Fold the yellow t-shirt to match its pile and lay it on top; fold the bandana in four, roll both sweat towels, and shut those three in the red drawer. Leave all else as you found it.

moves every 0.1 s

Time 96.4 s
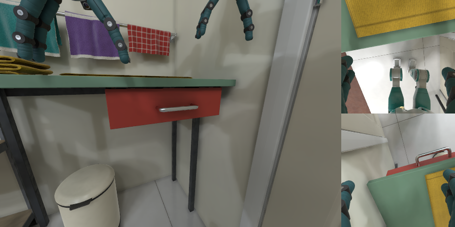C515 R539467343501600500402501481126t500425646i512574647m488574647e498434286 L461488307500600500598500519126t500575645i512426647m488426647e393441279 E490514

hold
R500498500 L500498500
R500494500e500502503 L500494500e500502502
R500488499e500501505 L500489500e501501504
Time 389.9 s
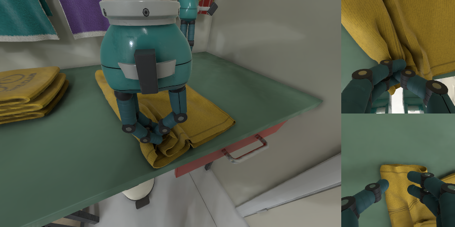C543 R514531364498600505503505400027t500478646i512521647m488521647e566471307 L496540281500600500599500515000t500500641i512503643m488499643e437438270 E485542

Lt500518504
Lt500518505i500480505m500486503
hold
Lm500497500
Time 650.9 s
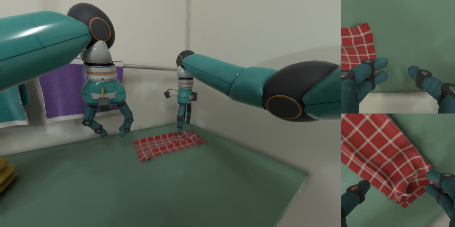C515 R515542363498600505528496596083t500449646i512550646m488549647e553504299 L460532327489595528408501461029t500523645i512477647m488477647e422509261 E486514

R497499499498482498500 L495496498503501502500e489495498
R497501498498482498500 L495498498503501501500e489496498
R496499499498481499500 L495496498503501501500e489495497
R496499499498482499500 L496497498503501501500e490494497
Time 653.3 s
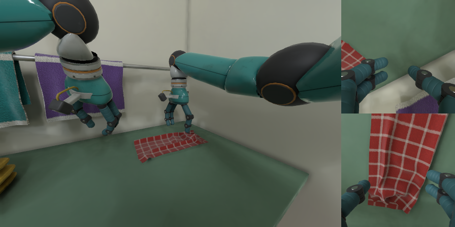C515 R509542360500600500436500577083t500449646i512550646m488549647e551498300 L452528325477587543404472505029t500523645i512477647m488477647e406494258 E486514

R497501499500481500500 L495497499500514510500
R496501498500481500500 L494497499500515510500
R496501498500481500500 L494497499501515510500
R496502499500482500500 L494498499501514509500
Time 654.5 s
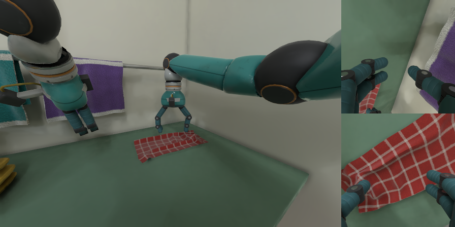C515 R505544358500600500400500500083t500449646i512550646m488549647e550497300 L444524324475576560447437557029t500523645i512477647m488477647e395484251 E486514

R496503499500481500500 L493498500501515510500e490499490
R496503498500482500500 L493498499500514509500
R496503498500482500500 L493497500500514509500
R496504498499482500500 L494498500500513509500
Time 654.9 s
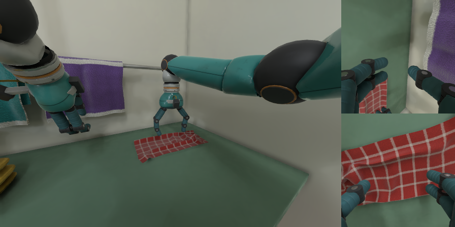C515 R503546358500600500404500472083t500449646i512550646m488549647e549497300 L441523324478572566471431566029t500523645i512477647m488477647e390482246 E486514

R498502499500489500500 L497499500501508506500
L499499500501503502500
R501501501500500500500
R500500501
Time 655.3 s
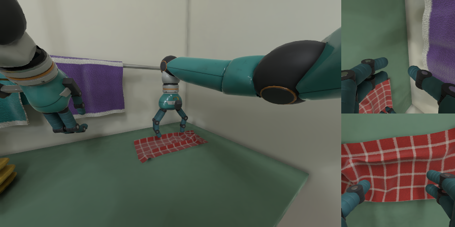C515 R502546358500600500407500463083t500449646i512550646m488549647e549497300 L440523324479571568479429568029t500523645i512477647m488477647e389481245 E486514

hold
hold
hold
R500504500
R500508500
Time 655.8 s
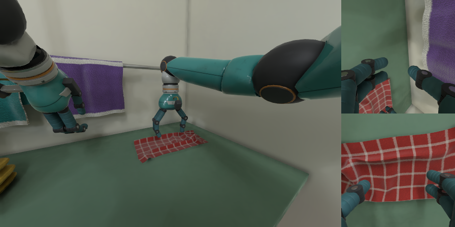C515 R502547358500600500407500463083t500449646i512550646m488549647e549497300 L440523324479571568479429567029t500523645i512477647m488477647e389481245 E486514

R500510499
R501509500
R501510500
R500510500
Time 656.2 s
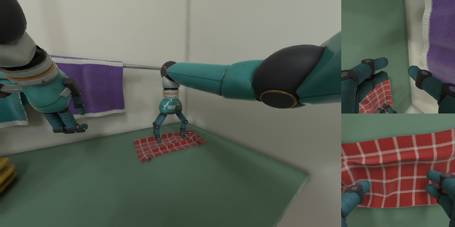C515 R503551358500600500407500463083t500449646i512550646m488549647e549499300 L440523324479571568479429567029t500523645i512477647m488477647e389481245 E486514

R500509500
R500508500
hold
R500502500
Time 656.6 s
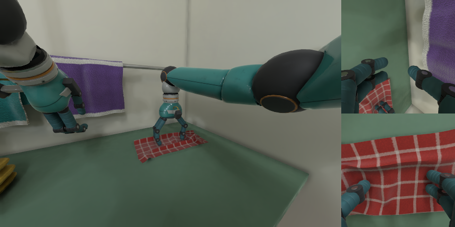C515 R502554358500600500407500463083t500449646i512550646m488549647e548500299 L440523324479571568479429568029t500523645i512477647m488477647e389481245 E486514

hold
hold
R500501500
R500503500
hold
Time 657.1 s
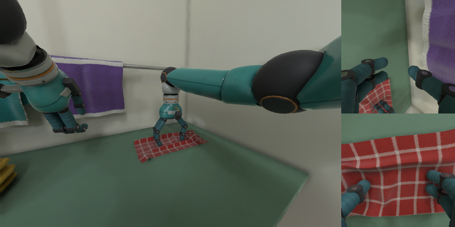C515 R502555358500600500407500463083t500449646i512550646m488549647e548501299 L440523324479571568479429567029t500523645i512477647m488477647e389481245 E486514

hold
hold
R500502500m500501500
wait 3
Rt500504500i500496500m500496500
R500502500t500512500i500488500m500488500
Ri500487500m500488500
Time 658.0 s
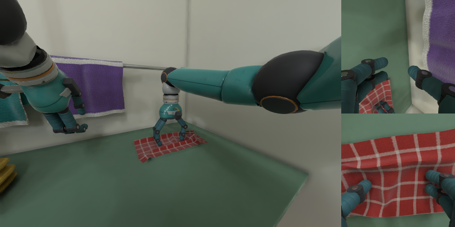C514 R502555358499600500407499463076t500453646i512546646m488546646e548501299 L440523324479571568479429568029t500523645i512477647m488477647e389481245 E486514

Rt500509500i500488500m500488500
Rt500506500i500488500m500488500
Rt500511500i500495500m500495500
Rt500504500i500495500m500495500
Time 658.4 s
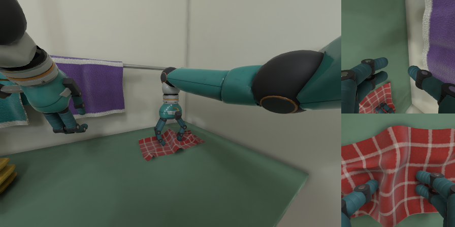C514 R502555358500600500407500463053t500463646i512533646m488533646e548501299 L440523324479571568479429568029t500523645i512477647m488477647e389481245 E486514

Rt500505500i500496500m500496500
Rt500504499i500497500m500497500
Rt500514497i500491499m500491499
Rt500521494i500485497m500485497
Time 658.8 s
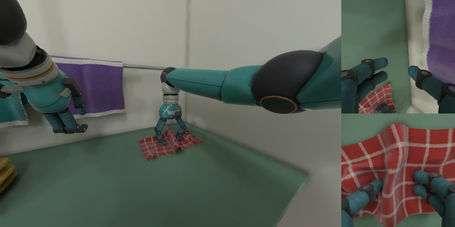C514 R502555358500600500407500463041t500471645i512529646m488529646e548501299 L440523324479571568479429568029t500523645i512477647m488477647e389481245 E486514

hold
Rt500507499i500492499m500492499
Rt500500502i500497501
Rt500497503i500500501m500500501
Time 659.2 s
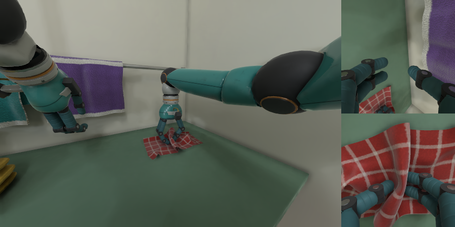C515 R502555358500600500407500463015t500485642i512517644m488516644e548501299 L440523324479571568479429567029t500523645i512477647m488477647e389481245 E486514

Rt500497502i500501501m500501501
Rt500497502
Ri500501501m500501501
Rt500497501i500502501m500502501
hold
Rm500501501
Rt500498501i500502501
Rm500501501
Rm500502501
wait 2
Rt500503500i500498500m500498500
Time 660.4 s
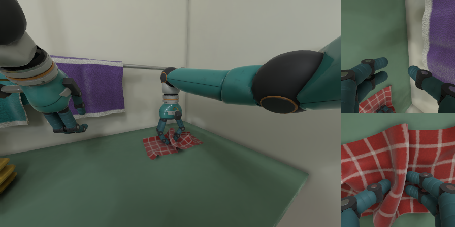C514 R502555358500600500407500463020t500481645i512519646m488518646e548501299 L440523324479571568479429567029t500523645i512477647m488477647e389481245 E486514

Rt500511497i500492498m500492498
Rt500518492i500486495m500486495
Rt500518492i500485495m500485495
Rt500513494i500488496m500489496
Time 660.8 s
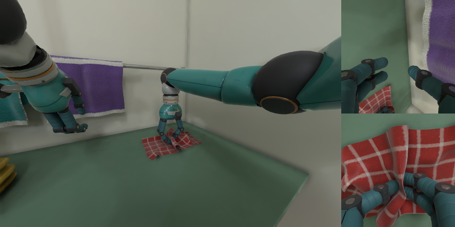C515 R502556358500600500407500463000t500493641i512509643m488509644e548501299 L440523324479571568479429567029t500523645i512477647m488477647e389481245 E486514

hold
Rt500512495m500489496
R500501500i500490497
Rm500488496
Rt500513494i500490496
Ri500490496m500487495
hold
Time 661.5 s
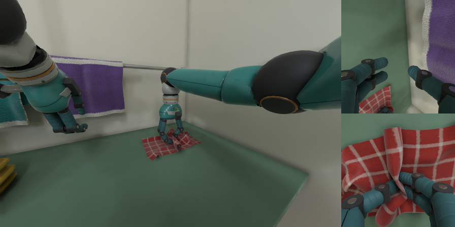C514 R502555358500600500407500463000t500493642i512507644m488509645e548501299 L440523324479571568479429567029t500523645i512477647m488477647e389481245 E486514

Rt500514493i500489495
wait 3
R501494500
R501486500
R500480500m500486494
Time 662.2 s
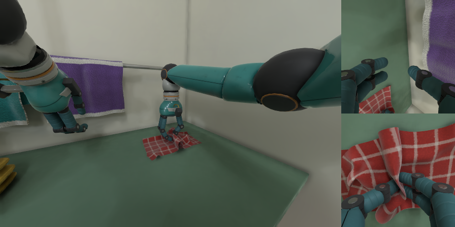C515 R503551358500600500407500463000t500494642i512507644m488509645e549500299 L440523324479571568479429567029t500523645i512477647m488477647e389481245 E486514

R499480500
R500481500
R500482500
R500482500
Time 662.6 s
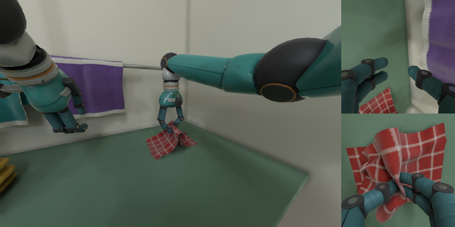C515 R503543358500600500407500463000t500494642i512507644m488509645e549496300 L440523324479571568479429567029t500523645i512477647m488477647e389481245 E486514

R500481500
R501481499
R501482499
R500481500
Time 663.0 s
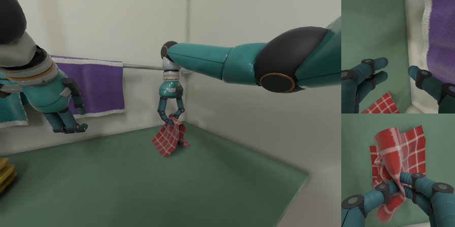C515 R503535357500600500407500463000t500494642i512507644m488509645e549493301 L440523324479571568479429567029t500523645i512477647m488477647e389481245 E486514

R500481499
R500482499
R501482499
R501481499
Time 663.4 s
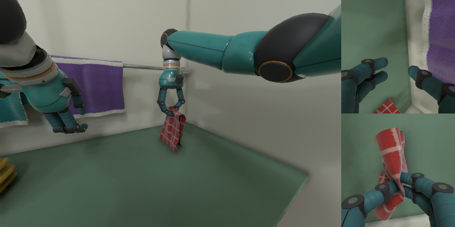C515 R503526357500600500407500463000t500494642i512507644m488509645e549489302 L440523324479571568479429567029t500523645i512477647m488477647e389481245 E486514

R501483499
R500489500
hold
hold
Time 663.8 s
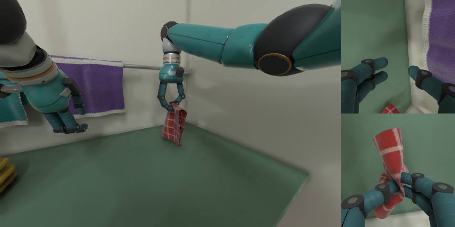C515 R503522357500600500407500463000t500494642i512507644m488509645e549486303 L440523324479571568479429567029t500523645i512477647m488477647e389481245 E486514

hold
hold
hold
hold
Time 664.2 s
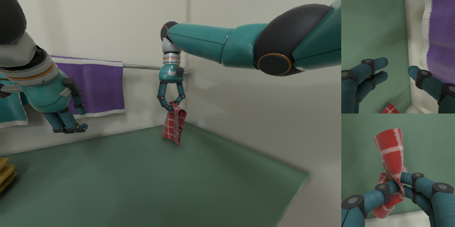C515 R503522357500600500407500463000t500494642i512507644m488509645e549486303 L440523324479571568479429567029t500523645i512477647m488477647e389481245 E486514

hold
hold
hold
hold
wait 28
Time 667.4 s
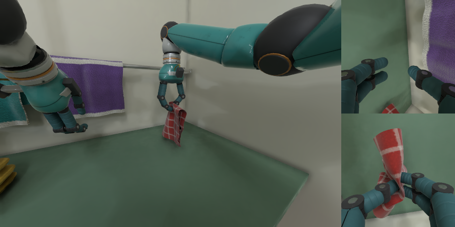C515 R503523357500600500407500463000t500494642i512507644m488509645e549486303 L440523324479571568479429567029t500523645i512477647m488477647e389481245 E486514

R502499499501506502500
R503499498502513505500e518509502
R504500497502516506500
R504500497502516506500e522508501
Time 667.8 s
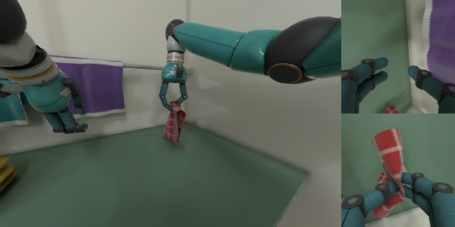C515 R504522356493600503402494481000t500494642i512507644m488509645e554489303 L440523324479571568479429568029t500523645i512477647m488477647e389481245 E486514

R503500497503516507500e524505500
R503500497503516507500e523505500
R503500496502516507500e521506499 L500501500
R503501497502516507500t500514493e518509499
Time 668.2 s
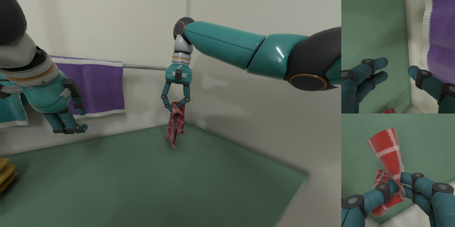C515 R505522355485598510401484505000t500494642i512507644m488509645e564492303 L440523324479571568479429568029t500523645i512477647m488477647e389482245 E486514

R503499497502515506500
R503500497502515506500
R503499497502516507500
R503500497502516507500
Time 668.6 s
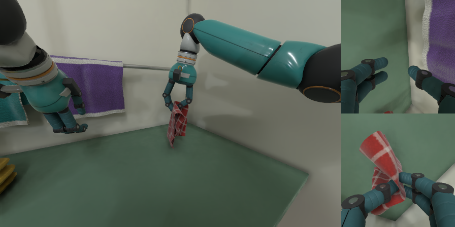C515 R506522354479596518407475527000t500494642i512507644m488509645e570497302 L440523324479571568479429567029t500523645i512477647m488477647e389481245 E486514

R503500497502516506500
R503500497502516506500
R503499497503515506500i500488496
R503500497503515506500
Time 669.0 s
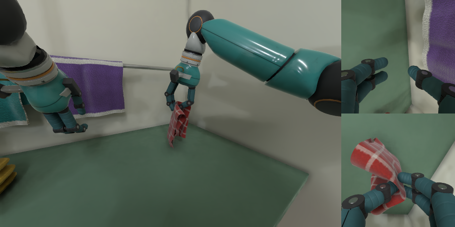C515 R507522353476593527419465547000t500494642i512507645m488509645e575502300 L440523324479571568479429567029t500523645i512477647m488477647e389481245 E486514

R502500497502516507500t500514493i500488495m500486494
R502500497502516507500t500515492i500488494m500486494
R502500497503516506500
R502500497503516506500
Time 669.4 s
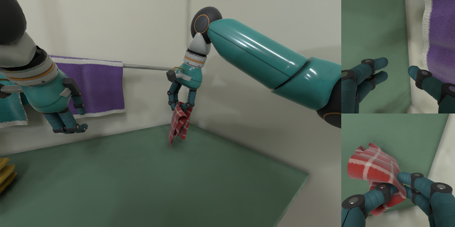C515 R508521352475589537437456564000t500494642i512507645m488508645e577507298 L440523324479571568479429567029t500523645i512477647m488477647e389481245 E486514

R502500497502516506500m500486493
R503500497502515506500
R503499497503515506500
R502500497502515506500
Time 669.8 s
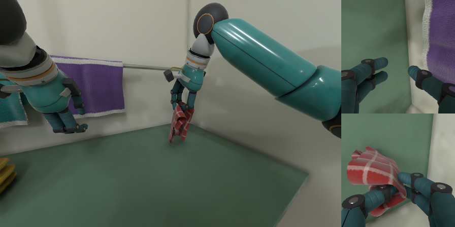C515 R510521351476586546457448574000t500494642i512507645m488508645e578512295 L440523324479571568479429567029t500523645i512477647m488477647e389481245 E486514

R501500498501509504500
hold
hold
R500500500500500500500
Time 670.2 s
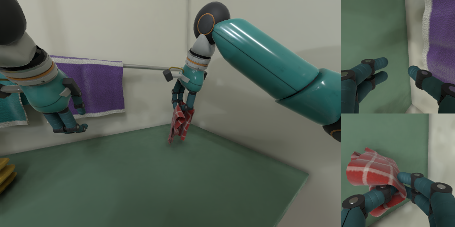C515 R510521351477585547463447576000t500494642i512507645m488508645e578514295 L440523324479571568479429567029t500523645i512477647m488477647e389481245 E486514

hold
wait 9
R500500501
R499500503 B498500500
R498500505 B496501499
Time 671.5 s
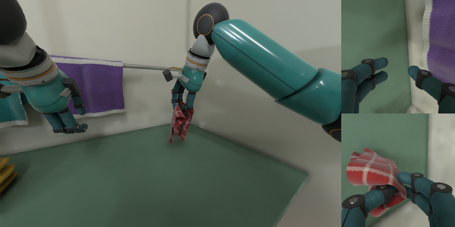C515 R510521351477585547463447576000t500494642i512507645m488508645e578513295 L440523324479571568479429568029t500523645i512477647m488477647e389481245 E486514

R498500505 B494501499
R498499507 B492501499
R498499510 B490501499
R497499511 B489502498
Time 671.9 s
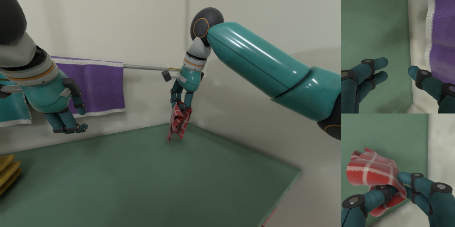C515 R509521355477585547463447576000t500494642i512507645m488508645e576512296 L440523324479571568479429568029t500523645i512477647m488477647e389481245 E486514

R496500512 B488502498
R496500514501499500500 B486502498
R496500514 B485502498
R496499514 B485502498
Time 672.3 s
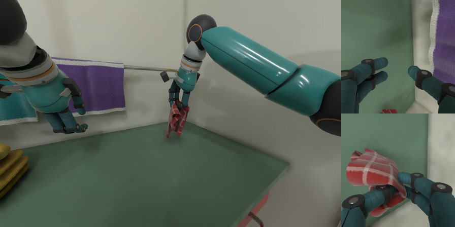C515 R507521361476585548462447576000t500494642i512507645m488508645e574510298 L440523324479571568479429567029t500523645i512477647m488477647e389481246 E486514

R496499515 B485502498
R496500517500499500500 B485503497
R495500517 B484503497
R495500515 B484502498
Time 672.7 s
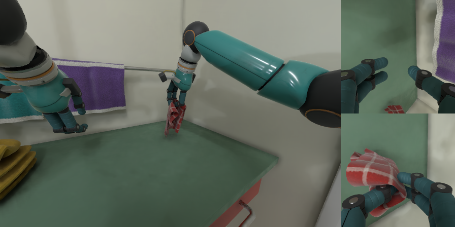C515 R505521368476585547461447575000t500494642i512507645m488508645e570507300 L440523324479571568479429568029t500523645i512477647m488477647e389481246 E486514

R496499514 B485502498
R497500514 B486502498
R496500514 B487502498
R496500512500499500500 B488502498
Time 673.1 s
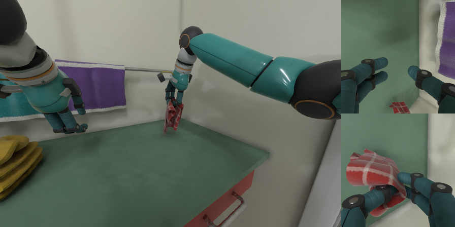C515 R503521374476585547461447575000t500494642i512507645m488508645e566504301 L440523324479571568479429567029t500523645i512477647m488477647e389481245 E486514

R497499510 B490502498
R498500509 B491501499
R498501508 B493501499
R498500506 B494501499
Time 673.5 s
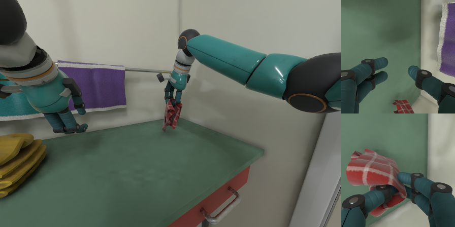C514 R502521378475585547461447575000t500494642i512507645m488508645e564501301 L440523324479571568479429567029t500523645i512477647m488477647e389481245 E486514

R498500504
B498500500
hold
hold
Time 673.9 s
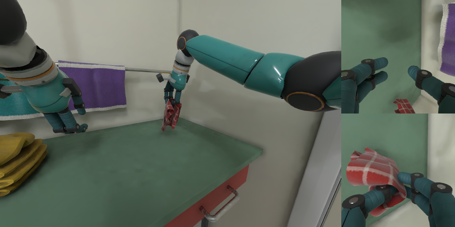C515 R502521379475585547461447575000t500494642i512507645m488508645e563500301 L440523324479571568479429568029t500523645i512477647m488477647e389481245 E486514

hold
hold
hold
hold
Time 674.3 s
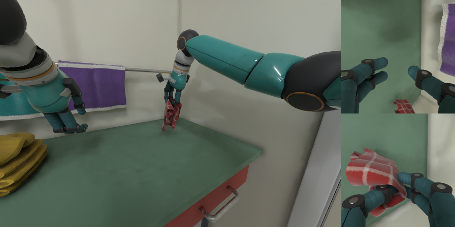C515 R502521379475585547461447575000t500494642i512507645m488508645e563501301 L440523324479571568479429567029t500523645i512477647m488477647e389481245 E486514

hold
hold
hold
hold
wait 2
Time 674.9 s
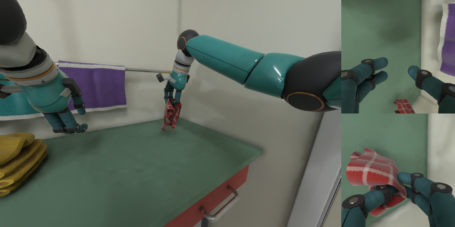C515 R502521379475585547461447575000t500494642i512507645m488508645e563501301 L440523324479571568479429567029t500523645i512477647m488477647e389481245 E486514

R501500497495500497500
R503500495490501495500
R504499494488501494500
R504500493487501494500
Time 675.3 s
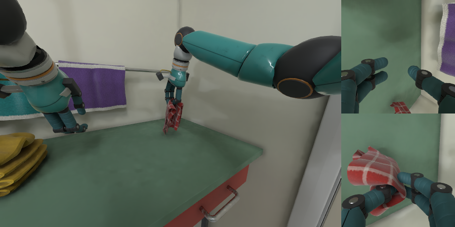C515 R503522376482592535458461582000t500494642i512507645m488508645e559495302 L440523324479571568479429567029t500523645i512477647m488477647e389481245 E486514

R504500493487501494500
R504500494487501493500
R504500494488501493500m500486494
R503500494488501494500
